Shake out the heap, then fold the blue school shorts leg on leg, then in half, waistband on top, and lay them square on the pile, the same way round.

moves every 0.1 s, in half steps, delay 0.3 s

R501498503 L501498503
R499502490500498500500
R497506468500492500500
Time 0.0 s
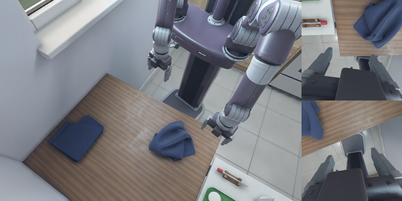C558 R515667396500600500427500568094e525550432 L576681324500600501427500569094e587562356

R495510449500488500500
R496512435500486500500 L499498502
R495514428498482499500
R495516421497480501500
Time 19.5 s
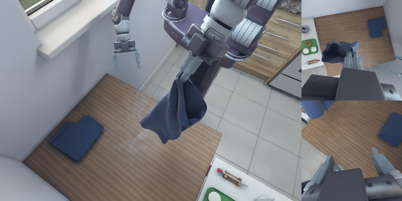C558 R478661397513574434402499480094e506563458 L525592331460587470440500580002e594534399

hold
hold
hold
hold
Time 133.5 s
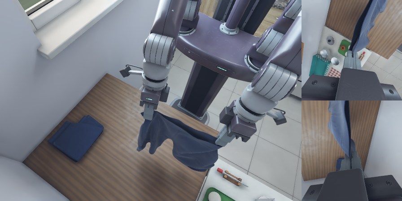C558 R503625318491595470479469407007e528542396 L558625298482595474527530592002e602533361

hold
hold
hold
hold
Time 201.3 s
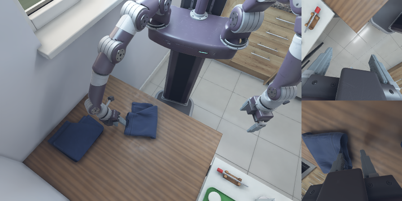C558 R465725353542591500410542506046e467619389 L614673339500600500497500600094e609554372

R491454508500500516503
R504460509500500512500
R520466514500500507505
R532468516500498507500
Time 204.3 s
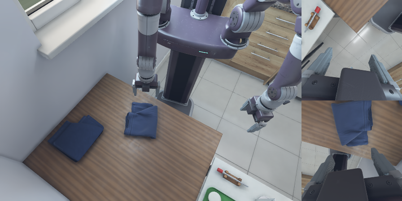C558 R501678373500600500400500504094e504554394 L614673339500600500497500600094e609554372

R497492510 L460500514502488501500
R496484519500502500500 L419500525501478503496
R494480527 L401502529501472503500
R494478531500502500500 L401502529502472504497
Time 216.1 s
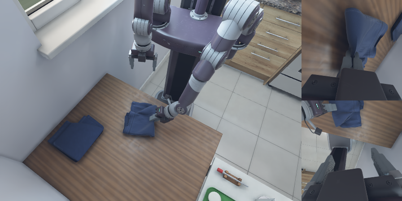C558 R497658398500600500401500510094e504535421 L509724361437577504423436506007e567618383

Re499500497 L479454504501500503500e485458498
L475450507501500503500
L474448508501500503500
Re502500501 L475448507e486456501
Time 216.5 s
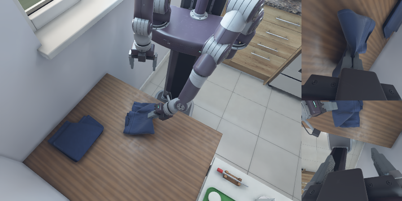C558 R497658398500600500401500510094e504535421 L506716362435576505424435506007e567613383

Re502500501 L477448503501500503500e485456498
L479448500
L483450497
L489452496
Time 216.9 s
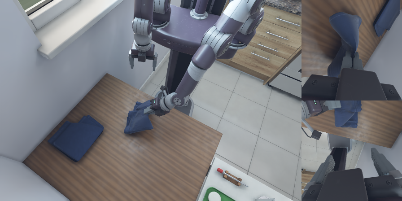C558 R497658398500600500401500510094e504535421 L501706363434575505425434505007e564604384

L493454496
L494454494
L495454493
L495454493
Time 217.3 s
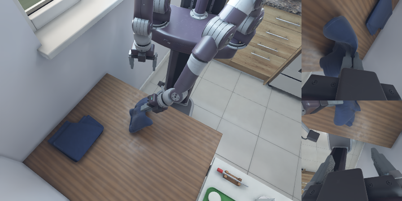C558 R497658398500600500401500510094e504535421 L497696361434575505425434505007e563595385

L495456493
L495456493
L496456491
L498456492
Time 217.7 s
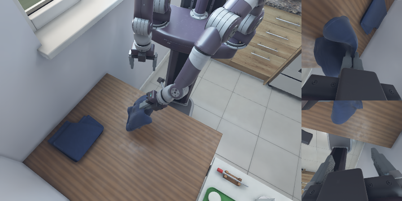C558 R497658398500600500401500510094e504535421 L496686360434575505425434505007e563588385

L500462493
L500474496
hold
hold
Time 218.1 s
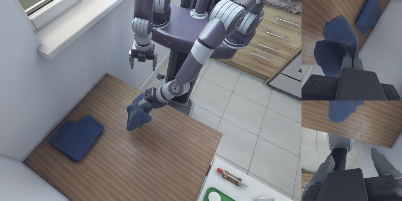C558 R497658398500600500401500510094e504535421 L495677357434575505425434505007e564579385

hold
hold
hold
L502496501499500502500
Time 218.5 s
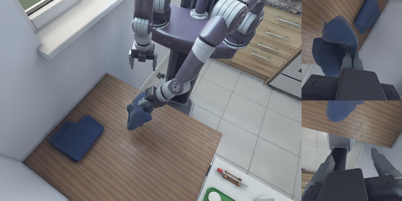C558 R497658398500600500401500510094e504535421 L495676357434575505425434505007e564578385

hold
hold
L502498501
hold
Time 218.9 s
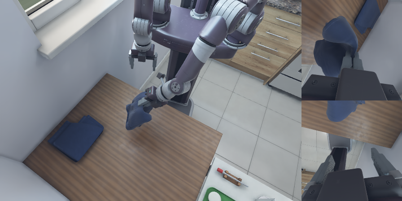C558 R497658398500600500401500510094e504535421 L495676357434575505426433505007e564579385

hold
hold
hold
hold
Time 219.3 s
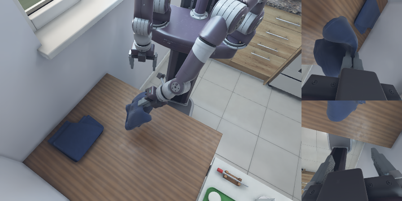C558 R497658398500600500401500510094e504535421 L495676357434575505426433505007e564579385

hold
hold
hold
hold
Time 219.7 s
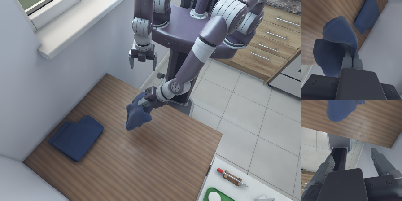C558 R497658398500600500401500510094e504535421 L495676357434575505426433505007e564579385

hold
hold
hold
hold
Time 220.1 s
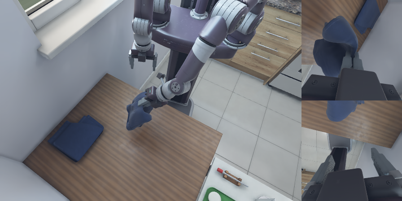C558 R497658398500600500401500510094e504535421 L495676357434575505426433505007e564579385

hold
hold
hold
hold
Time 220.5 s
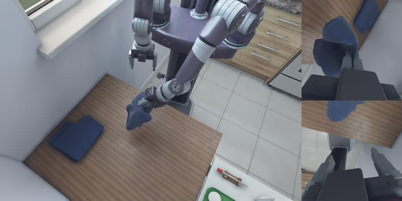C558 R497658398500600500401500510094e504535421 L495676357434575505426433505007e564579385

hold
L503498502500500493500
L506498501498500483500
L506496501497500477500
L506498501498500476500
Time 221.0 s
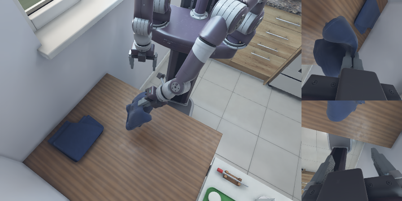C558 R497658398500600500401500510094e504535421 L495676357434575505426433505007e564579385

L506498501498500476500
L506498501497500477500
L506496501497500477500
L507498500498500476500
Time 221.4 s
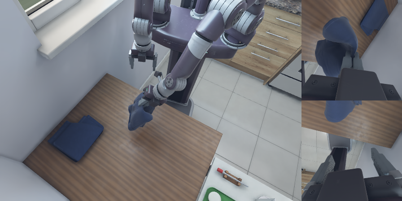C558 R497658398500600500401500510094e504535421 L496676357447585504415447506007e558572384

L508498502499500477500
L508498502499500477500
L506498501498500476500
L508498502498500476500
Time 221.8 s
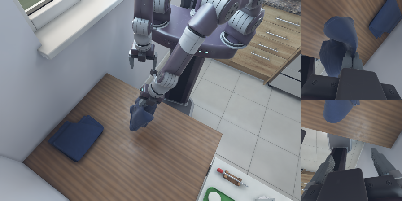C558 R497658398500600500401500510094e504535421 L497676357463593503408463507007e552568382

L509498500498500476500
L509498500498500476500
L507496500497500477500
L506496501497500477500
